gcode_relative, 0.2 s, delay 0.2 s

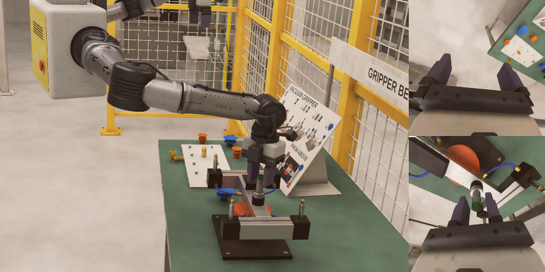R 306 -720 194, 0 0 -100, 42 -91 0, 34. L 596 245 428, 0 0 -100, 0 -100 0, 94. Camera -401 -1733 740, 44 83 -34, 89 -45 6

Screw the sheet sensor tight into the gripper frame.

T1 G91 G1 X0.2 Y0.0 Z-2.3
